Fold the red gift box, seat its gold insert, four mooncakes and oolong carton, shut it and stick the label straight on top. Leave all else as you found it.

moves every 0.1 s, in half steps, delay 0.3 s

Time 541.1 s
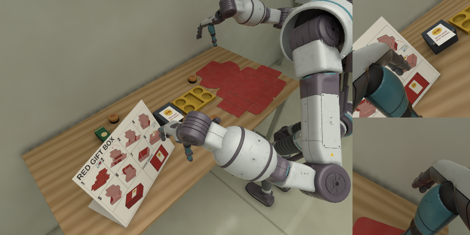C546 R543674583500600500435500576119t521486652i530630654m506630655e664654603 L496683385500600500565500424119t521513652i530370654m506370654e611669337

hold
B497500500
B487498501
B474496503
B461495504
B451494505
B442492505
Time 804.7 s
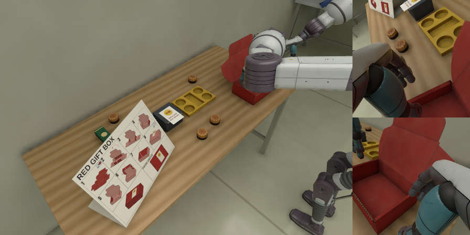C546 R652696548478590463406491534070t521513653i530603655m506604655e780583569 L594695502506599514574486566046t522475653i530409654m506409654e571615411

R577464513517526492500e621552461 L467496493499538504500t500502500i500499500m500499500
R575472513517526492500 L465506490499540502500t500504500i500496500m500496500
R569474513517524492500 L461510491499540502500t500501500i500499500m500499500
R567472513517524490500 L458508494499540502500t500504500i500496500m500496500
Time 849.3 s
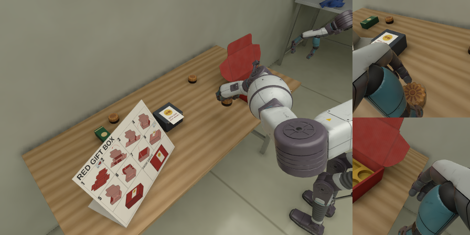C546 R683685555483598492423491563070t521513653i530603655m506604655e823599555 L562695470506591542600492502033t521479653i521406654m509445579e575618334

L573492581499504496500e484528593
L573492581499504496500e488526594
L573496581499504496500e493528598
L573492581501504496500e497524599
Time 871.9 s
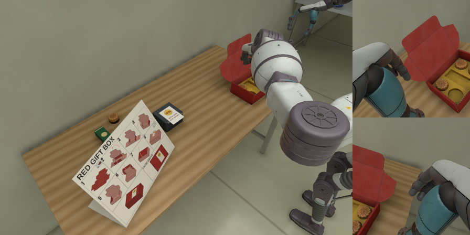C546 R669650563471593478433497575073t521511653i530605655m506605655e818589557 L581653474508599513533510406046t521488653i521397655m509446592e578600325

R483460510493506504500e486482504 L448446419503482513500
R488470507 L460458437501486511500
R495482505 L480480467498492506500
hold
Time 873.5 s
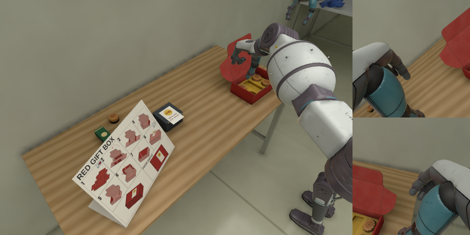C546 R664638566467591473437500577075t521510653i530606655m506606655e815586558 L565638451492599515548517414049t521490653i521394655m509446592e590597305

B502509500
B502511500
B503513501
B503516501
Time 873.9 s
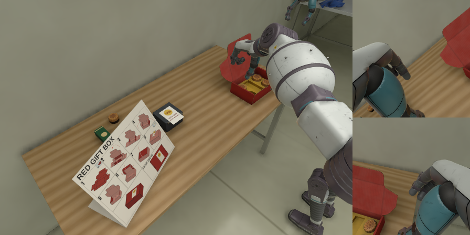C546 R663638564467591473437500577075t521510653i530606655m506606655e814586557 L564638450492599515548517414049t521490653i521394655m509446592e588597305

B503518501
B504520500
B504522500
R498500499 B504524500
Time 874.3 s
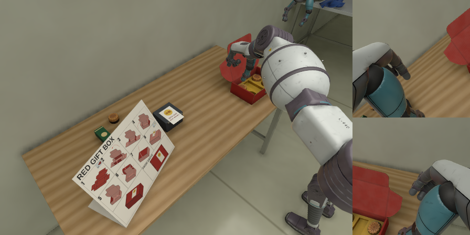C546 R657638561467591473437500577075t521510653i530606655m506606655e809586555 L559638447492599515548517414049t521490653i521394655m509446592e584597301

B505526501
B505527501
B506529501
B506531501
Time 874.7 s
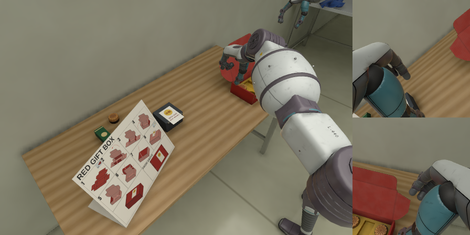C546 R648638555467591473436500577075t521510653i530606655m506606655e799586548 L550638440492599515548517414049t521490653i521394655m509446592e574597295

B506533501
B506534501
B507535501
B507537501
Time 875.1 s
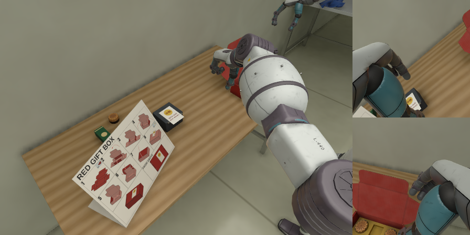C546 R638638549467591473436500577075t521510653i530606655m506606655e791586543 L540638434492599515548517414049t521490653i521394655m509446592e567597289

B507538501
B507539501
B508539501
B508540501
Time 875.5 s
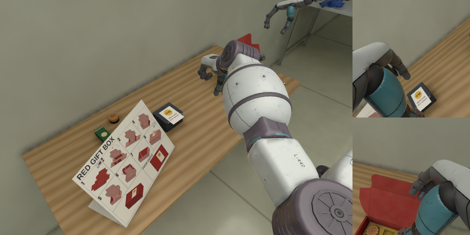C546 R625638540467591473436500577075t521510653i530606655m506606655e778586535 L528638425491599515549517414049t521490653i521394655m509446592e555597281

B508541501
B507542501
B508543501
L501500498 B508543501
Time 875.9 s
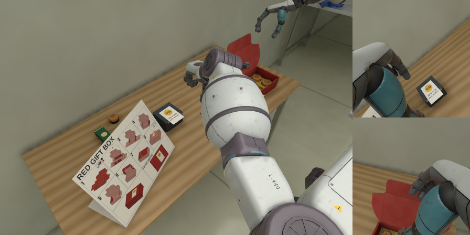C546 R609638530468591473436500577075t521510653i530606655m506606655e760586524 L512638414491599515549517414049t521490653i521394655m509446592e538597269

B508543501
B508543501
B508543501
B508543501
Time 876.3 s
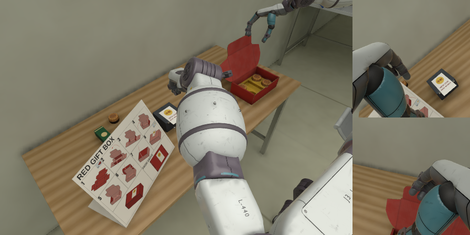C546 R594638519468591473436500576075t521510653i530606655m506606655e745586514 L497638403491599515549517415049t521490653i521394655m509446592e523597258

B508543501
B508542501
B508541501
B508541501
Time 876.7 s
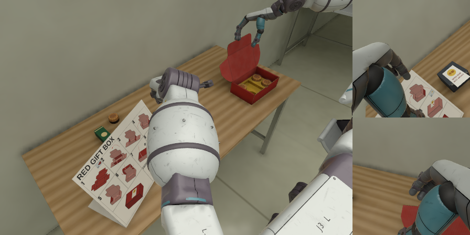C546 R579638509468591473435500576075t521510653i530606655m506606655e730586504 L482638393491599515549517415049t521490653i521394655m509446592e509597248

B508540501
B507539501
B507538501
B507537501
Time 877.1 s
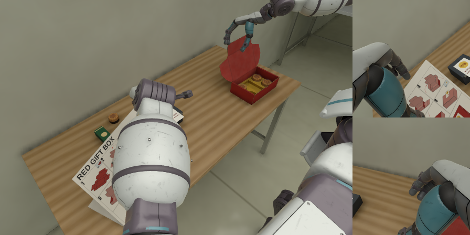C546 R564638499468591473435500576075t521510653i530606655m506606655e715586495 L467638383491599515550517415049t521490653i521394655m509446592e495597238

B507536501
B506535501
B506533501
B506531501
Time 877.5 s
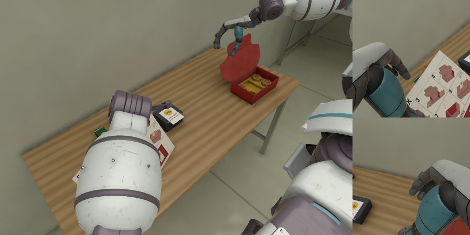C546 R551638490468591473435500576075t521510653i530606655m506606655e702586486 L454638373491599515550517415049t521490653i521394655m509446592e482597228

B506530501
B505528500
B505526500
B505525500
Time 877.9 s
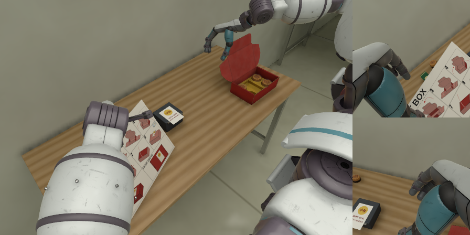C546 R540638483468591473435500576075t521510653i530606655m506606655e693586481 L445638366491599515550517415049t521490653i521394655m509446592e474597222

B504523501
B504521501
B503518501
B503516500
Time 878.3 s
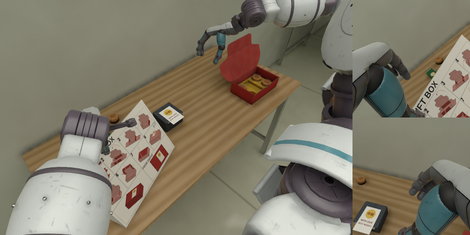C546 R531638477468591473435500576075t521510653i530606655m506606655e684586474 L436638360491599515550517415049t521490653i521394655m509446592e465597216

B503514500
B502512500
B502510500
B501507500
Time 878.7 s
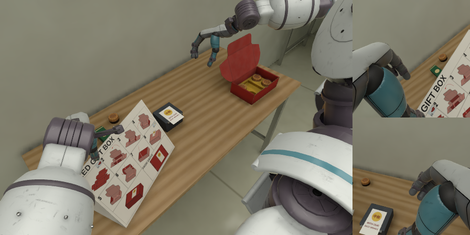C546 R524638472468591473435500576075t521510653i530606655m506606655e676586469 L429638355491599515550517415049t521490653i521394655m509446592e457597210

B501505500
hold
hold
hold
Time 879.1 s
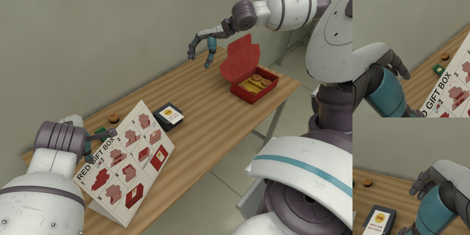C546 R522638470468591473435500576075t521510653i530606655m506606655e673586467 L426638353491599515550517415049t521490653i521394655m509446592e455597208

Rt500499500i500501500m500499500
Rt500494501i498507501m500485495
Rt500486501i495516500m501460475
Rt500480499i493519498m502454453
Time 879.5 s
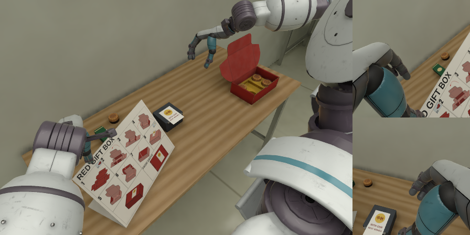C546 R522638470468591473435500576075t521510653i530606655m506606655e673586467 L426638353491599515550517415049t521490653i521394655m509446592e455597208

Rt500483498i494515497m503469449
hold
Rm501498488
Rm500499495
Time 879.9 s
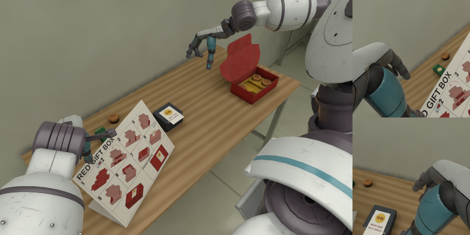C546 R522638470468591473435500576079t521493653i524625654m507560617e673586467 L426638353491599515550517415049t521490653i521394655m509446592e455597208

Rm500500497
R477510502t500501501i500498501
R438530505500498500500
R406548511t501504501i500497501
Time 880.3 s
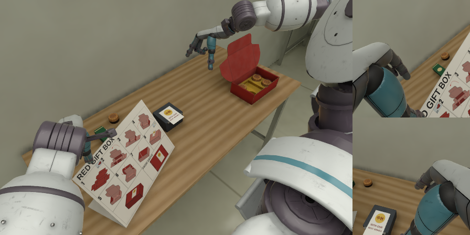C546 R522638470468591473435500576085t521487652i522630653m508554593e673586467 L426638353491599515550517415049t521490653i521394655m509446592e455597208

R392552513500498500500t501506502i500495502e390488536
R393552511t500511503i500491503m500500497e387492531
R395548510502498501500t500501500i500499500m500499500e385500526
R398550509t500506501i500494501m500500499e390508521
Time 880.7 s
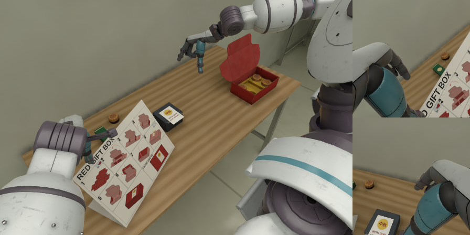C546 R508644471469591472434500575082t521489652i522627654m509555593e662585472 L426638353491599514550517415049t521490653i521394655m509446592e455597208

R395546512501498502500t500496499i500502499m500500502e390510515
R395550512t500500499i500498499e387516510
R395552512t499500500i500499500m500500501e393520505
R395552510502500501500t500512502i500488502m500500497e392524501
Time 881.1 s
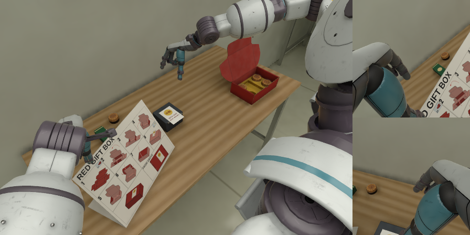C546 R487654473470591471432501574070t522496654i522620655m509554592e638584477 L426638353491599515550517415049t521490653i521394655m509446592e455597208

R395548510t500500499i500498500m500500499e391526494
R397552504501498502500t500499499i499499499m500500501e393532490
R401552497t500497498e398534486
R407564484502498501500t500502499i500498499e402540481
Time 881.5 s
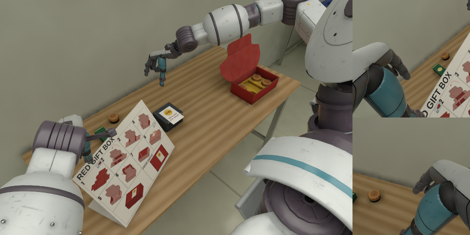C546 R465665476470591470431501573063t521501655i522613656m509554591e615587479 L426638353491599514550517415049t521490653i521394655m509446592e455597208

R410564474t500504500i500497500e407542476
R411566469t500505500i500496500e406546471
R414572465501500502500t500504501i500495501e407550468
R412568465501498502500t500513501i501487501m500500497e409550462
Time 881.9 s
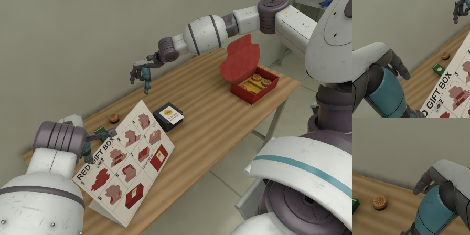C546 R443678473471591470430501571063t522500653i521613654m509554593e589596474 L426638353491599515550517415049t521490653i521394655m509446592e455597208

R412568465t500501500i500499500m500500499e409552456
R413570463t500501499i500500499m500500501e410554450
R415570463501498502500t500500499i500502499e410556443
R433554473t500503500m500500501
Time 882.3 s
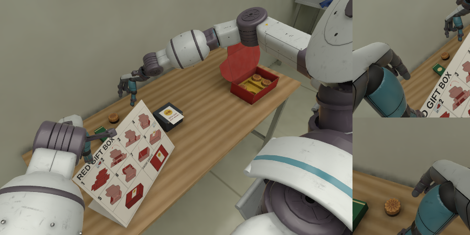C546 R428691467471591469429501570050t522509654i522604656m509554591e574603469 L426638353491599514550517415049t521490653i521394655m509446592e455597208

R464526488t500507500i500493500m500500498
R492506500t500501500i499500500m500500499
Ri500502500m500500501
Rm500500501
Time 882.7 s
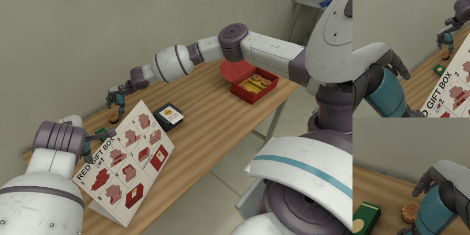C546 R412703460471590468428501569051t522509653i522606654m509554593e557614459 L426638353491599515550517415049t521490653i521394655m509446592e455597208

Ri500501500
hold
R497502503
R497502503
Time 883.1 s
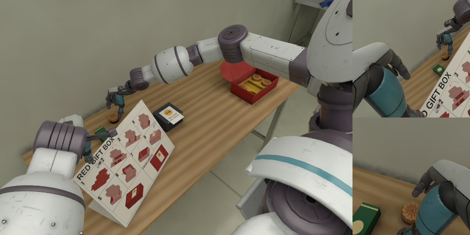C546 R412703460470590469428500570050t522510653i522606655m509554593e556615458 L426638353491599515550517415049t521490653i521394655m509446592e455597208

hold
hold
hold
R487510517
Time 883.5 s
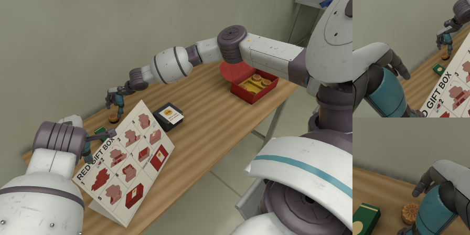C546 R412704461471590469428500570050t522510653i521606655m509554593e555615457 L426638353491599515550517415049t521490653i521394655m509446592e455597208

R474522532
R472532534
R479534523
R488532513
R497534503
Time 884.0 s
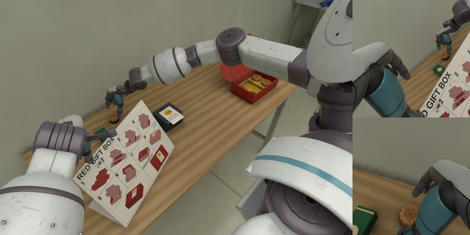C546 R409706464471590469428500570050t522510653i521606655m509554593e553618455 L426638353491599515550517415049t521490653i521394655m509446592e455597208

R500532500e489516489
R500534500t500501500
R498528499i500499500
R499524502t500502500i500498500
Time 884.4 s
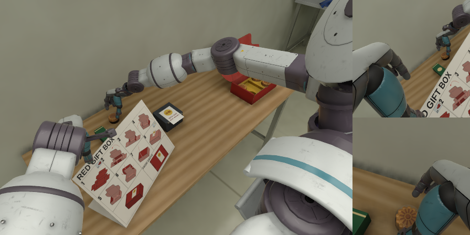C546 R406712467471590469428501569050t522510653i521606655m509554593e549624451 L426638353491599515550517415049t521490653i521394655m509446592e455597208

R499512502
R500506500t500507500i501493500m500500498
Rt500502500i500498500m500500501
Rt500506500i500494500m500500499
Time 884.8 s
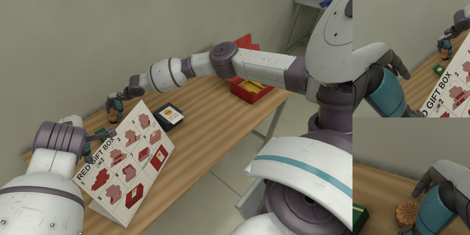C546 R406718467471590469428500570049t522511653i521605655m509554593e547628448 L426638353491599515550517415049t521490653i521394655m509446592e455597208

Rt500501500i500499500m500500501
Rt500502500i500498500
Ri500499500
hold
